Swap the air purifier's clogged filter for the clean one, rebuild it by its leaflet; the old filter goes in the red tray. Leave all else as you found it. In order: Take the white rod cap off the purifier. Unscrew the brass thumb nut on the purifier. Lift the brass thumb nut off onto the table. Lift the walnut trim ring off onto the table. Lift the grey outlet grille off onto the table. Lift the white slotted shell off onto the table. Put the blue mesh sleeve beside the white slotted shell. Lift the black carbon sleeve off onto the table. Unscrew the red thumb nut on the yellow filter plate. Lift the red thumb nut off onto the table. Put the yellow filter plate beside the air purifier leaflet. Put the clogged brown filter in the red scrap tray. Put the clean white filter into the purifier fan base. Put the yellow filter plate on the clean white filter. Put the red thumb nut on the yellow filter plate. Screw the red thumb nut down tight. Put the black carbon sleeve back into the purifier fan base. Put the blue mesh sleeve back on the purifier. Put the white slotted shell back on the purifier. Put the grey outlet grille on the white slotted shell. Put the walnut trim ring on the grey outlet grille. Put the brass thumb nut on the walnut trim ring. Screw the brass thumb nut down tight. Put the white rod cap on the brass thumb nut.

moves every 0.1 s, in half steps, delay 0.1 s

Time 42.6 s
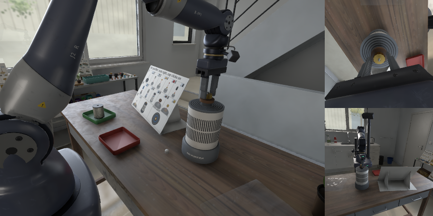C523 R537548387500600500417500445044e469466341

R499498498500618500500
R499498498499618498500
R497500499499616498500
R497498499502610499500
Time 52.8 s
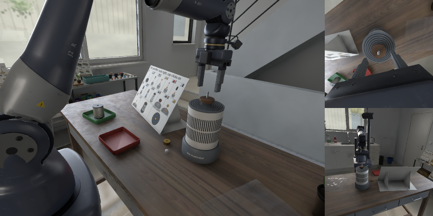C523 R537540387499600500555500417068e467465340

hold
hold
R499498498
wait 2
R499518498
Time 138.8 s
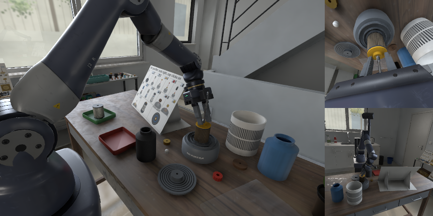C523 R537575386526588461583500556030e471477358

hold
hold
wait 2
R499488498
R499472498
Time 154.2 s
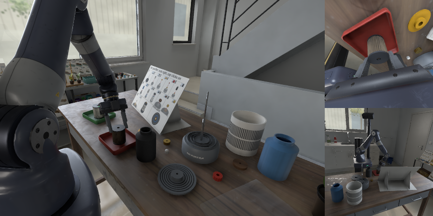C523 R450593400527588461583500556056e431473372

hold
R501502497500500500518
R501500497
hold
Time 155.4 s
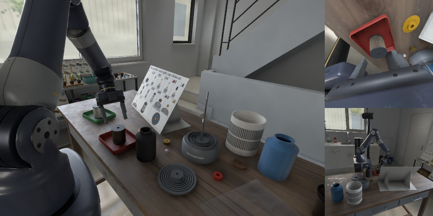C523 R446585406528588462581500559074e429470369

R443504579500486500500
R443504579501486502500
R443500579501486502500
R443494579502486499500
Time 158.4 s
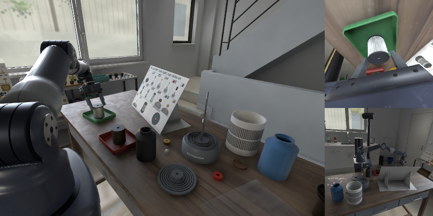C523 R406594460538588472559500581067e404516398

R501498497500500500493
hold
R499498498500500500493
hold
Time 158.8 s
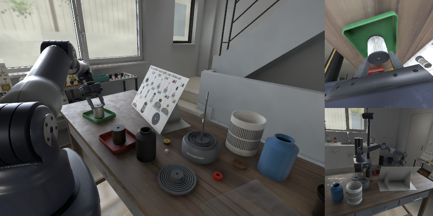C523 R406594460538588472559500581056e404516398

R501498497500500500493
hold
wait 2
R501478497
R501458497
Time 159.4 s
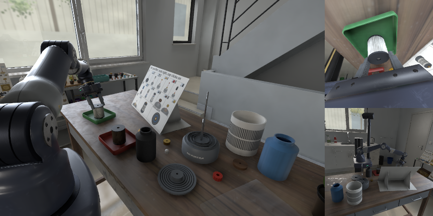C523 R406594460538588472559500581055e404516398

R507446491
R517444481
R535442462500502500500
R553442445500504500500
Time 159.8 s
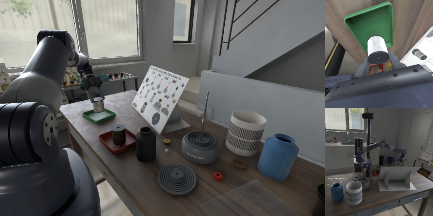C523 R409582457538588472559500581055e406508395

R564444435500506500500
R567448432500508500500
R569452431500508500500
R572452432500508500500
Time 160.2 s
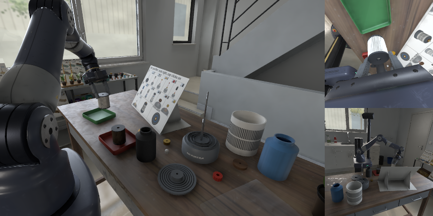C523 R423571444537588471563500578055e413488385

R572452434500506500500
R573454436499506498500
R574454438497508499500
R576454439498508501500
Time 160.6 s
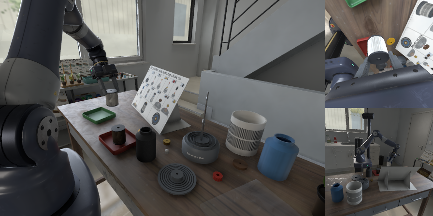C523 R438561430535588469566500575055e422473373

R577456443500506500500
R582454444500506500500
R581454446499508498500
R583454447499508498500
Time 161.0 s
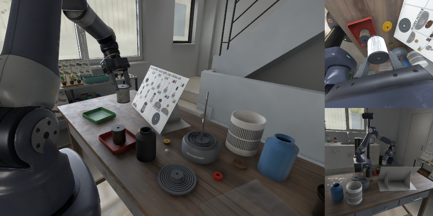C523 R456551418533589467570500571055e429465361

R584456449500506500500
R586456450500506500500
R587458452499508498500
R586460455499508498500
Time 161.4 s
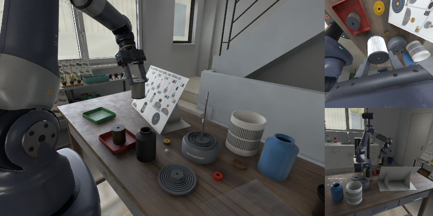C523 R474542407531589466574500567055e436460351

R588460456500506500500
R589460458500506500500
R592462459499508498500
R593464463499508498500
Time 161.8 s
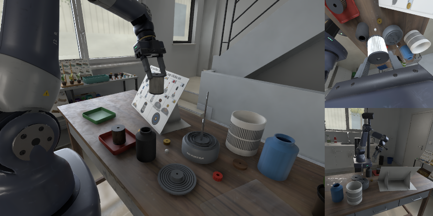C523 R494534398529589464577500563055e441458346

R596466466500506500500
R597468468500506500500
R598472470499506498500
R596476472499506498500
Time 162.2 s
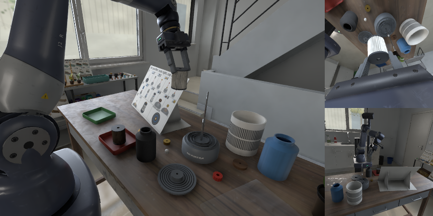C523 R515527391527589463581500559055e449460345

R596480472499506498500
R589488475499506498500
R564504482
R535518490
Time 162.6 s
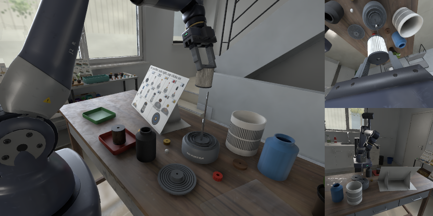C523 R535524386526588461583500555055e459465348

R513514493
hold
hold
R497498499
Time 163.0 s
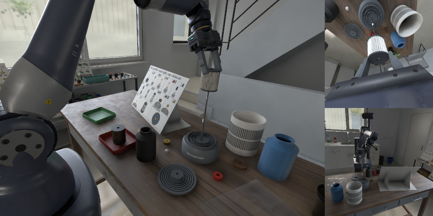C523 R538526385527588461583500556055e462466348

hold
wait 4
R499510498
R497522497
R497536497
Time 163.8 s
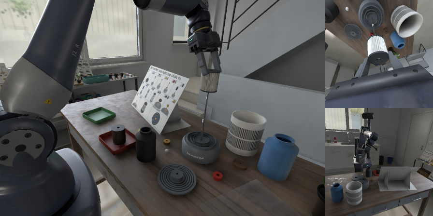C523 R537529385526588461583500555055e462466349

R499546498
R499558498
R499560498
R499552498
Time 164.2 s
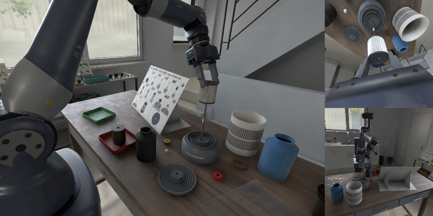C523 R537539385526588461583500556055e463467350

R499544498
R499544498
R499548498
R499538498
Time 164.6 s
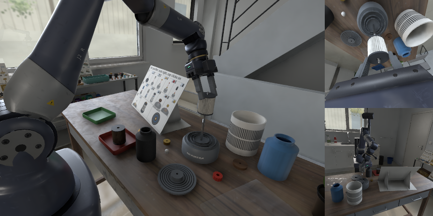C523 R537550386526588461583500555055e465469352

R499528498
R499530498
R499542498
R499552498
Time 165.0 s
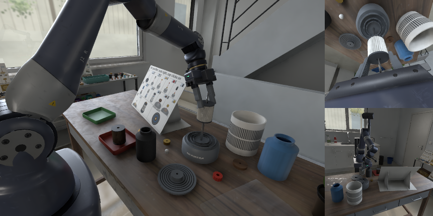C523 R537558386526588461583500555055e467471353

R499558498
R497552497
R497538499
R499528498
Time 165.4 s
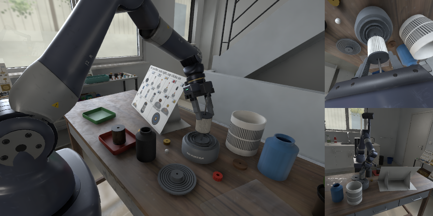C523 R537569385526588461583500555055e470474356

R499526498
R499530498
R499532498
R499526498
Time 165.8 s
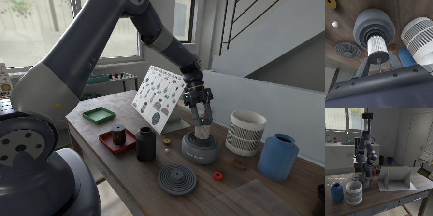C523 R537576385526588461583500555055e472477358

R499518498
R499510498
hold
hold
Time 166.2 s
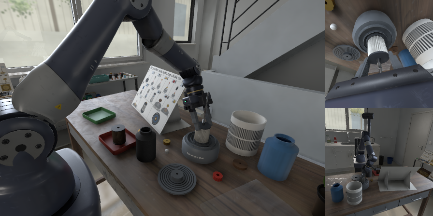C523 R537580385526588461583500555055e473479359

R499500498501500502519
hold
hold
hold
hold
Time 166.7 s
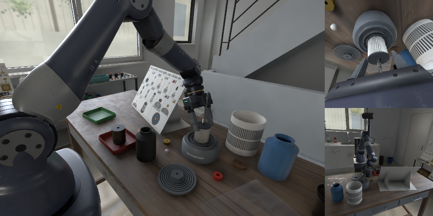C523 R537580385526588461583500555074e473479359

hold
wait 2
R489482512
R479464524
R470456530
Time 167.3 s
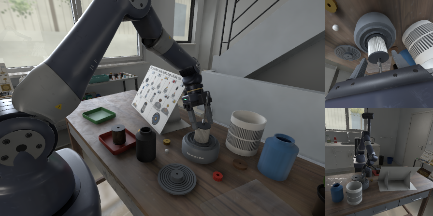C523 R536577388526588461583500555074e472478360

R462458526500498500469
R439466507500492500500
R415480481500486500500
R403490464500482500500
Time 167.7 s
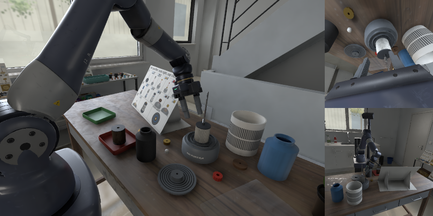C523 R525570391528588462581500559054e465473359

R401496459500480500500
R399498459500478500500
R398496470500480500500
R407494495501482502500
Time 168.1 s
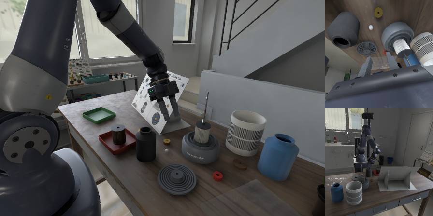C523 R503569383534588467571499571043e451462349

R417494523501480502500
R435510555501480502500
R449530577498480501500
R462550585498480501500
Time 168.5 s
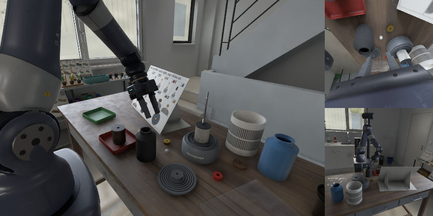C523 R486570391538588472559500581043e441459348

R469562585501480502500
R474570583503480501500
R475572581503478501500
R478570576500480500500
